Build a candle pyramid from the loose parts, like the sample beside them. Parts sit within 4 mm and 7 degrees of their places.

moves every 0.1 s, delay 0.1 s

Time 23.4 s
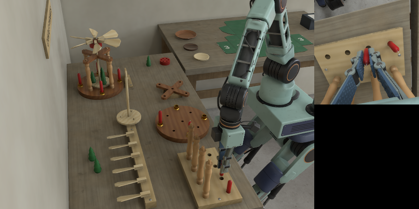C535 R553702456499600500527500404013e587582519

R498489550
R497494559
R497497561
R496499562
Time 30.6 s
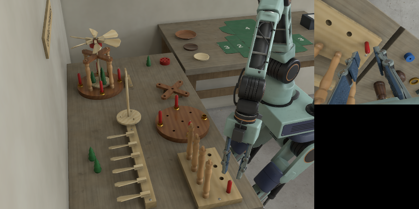C535 R559695442490598482587500451036e593578523

hold
R499502500
R499511499
R498521497
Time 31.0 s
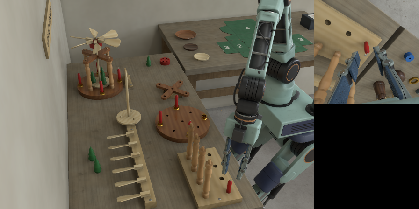C535 R559696442490598481587500451036e592579522

R497529495
R496531494
R497525495500500501500
R498516497
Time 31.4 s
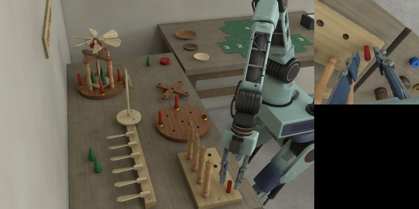C535 R558707440490598482587499451036e587583517

R499508499
hold
hold
R500500500500500500464
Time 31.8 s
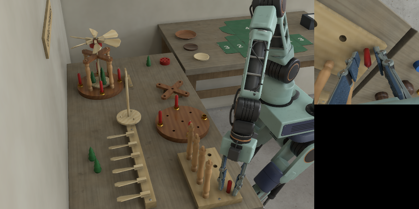C535 R557711439490598482587500451036e586584514

R500500500
hold
hold
hold
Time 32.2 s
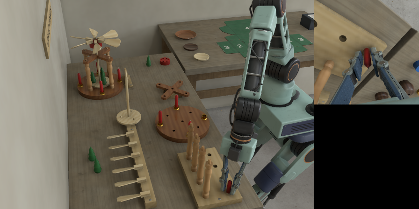C535 R557711439490598482587500451015e586584514

hold
hold
hold
R500489500
R500479501
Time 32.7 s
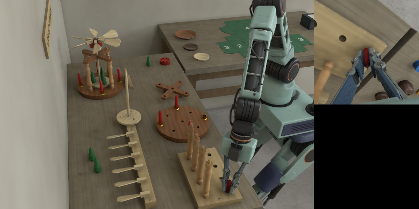C535 R557711439490598482587500451013e586584514

R499473507500497500500
R498473516500493500500
R497480534500489500500
R496489551500484499500
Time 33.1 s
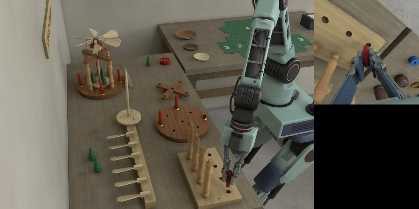C535 R556699444490598481590500457013e591578525

R495494560500480499500
R495497563501477499500
R495499562501475500500
R494499562501474500500
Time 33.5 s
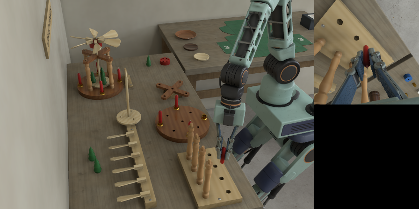C535 R554697467496598479598500482013e596574538

R495498563501473500500
R495498564501472500500
R495498563501473500500
R494498563501473500500
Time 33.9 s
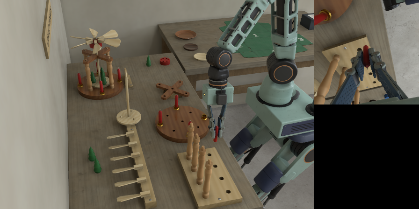C535 R552697494504598479598501521013e605571546

R494498563501475500500
R494499564501476500500
R494501561501479500500
R495506555502482500500
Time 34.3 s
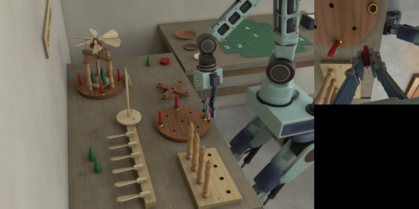C535 R549696525512598482581501559013e606571550

R497513539502487500500e485503516
R498517520502492500500
R498513508
R499505502
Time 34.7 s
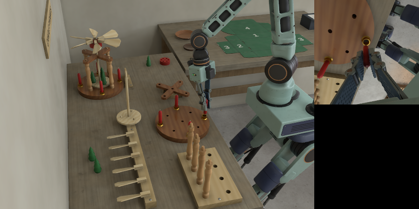C535 R548701539515598485570500571013e600573556

hold
hold
hold
R500501501
R500503501
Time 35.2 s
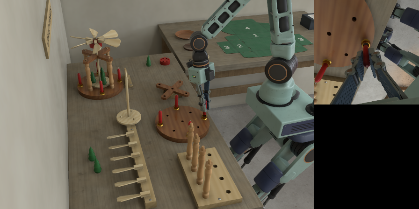C535 R548702539515598486570500572013e601573556

R500505501
R500505501
R500505500
R500506500
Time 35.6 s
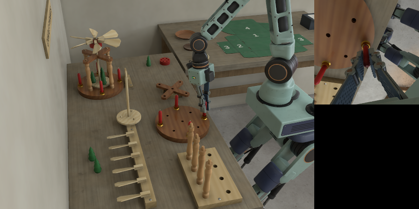C535 R548703539515598486570500572013e599573557

R500506500
R500506500
R500507500
R500507500
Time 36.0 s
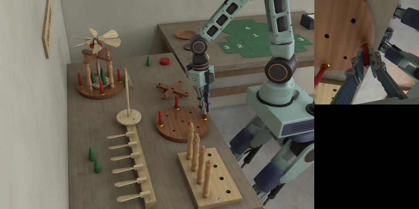C535 R548706539515598486570500571013e597574558

R500506501
hold
hold
R500500500500500500500
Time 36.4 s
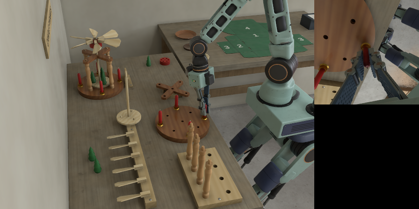C535 R548707539515598485570500571013e596574558

hold
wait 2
R500500500500500500515
hold
hold
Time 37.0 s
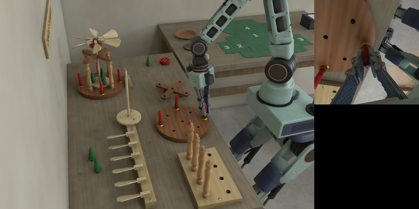C535 R548707539515598485570500571015e597574558

hold
hold
hold
R498490502
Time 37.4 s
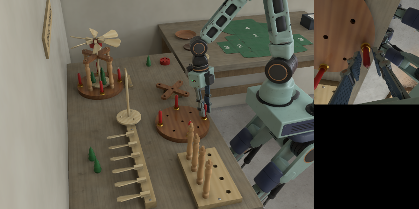C535 R548707539515598485570500571028e597574558

R497480503
R497474504
R494472504500501500500
R485469504500505500500
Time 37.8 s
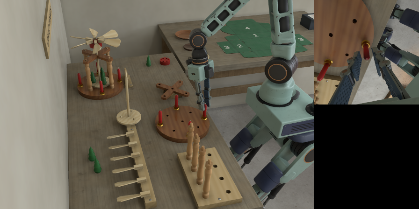C535 R547698541515598485570500571028e602572556

R475466503500509500506
R463466503500514499500
R452466502500518499500
R448469501500520500500
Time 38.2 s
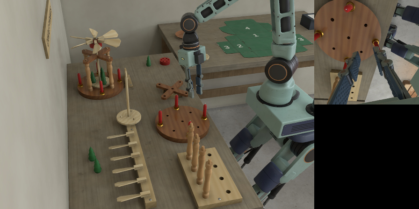C535 R534683542512598483581500559034e603572555

R446469501500522500500
R447469501500523500500
R446469501500523500500
R446469500500524500500
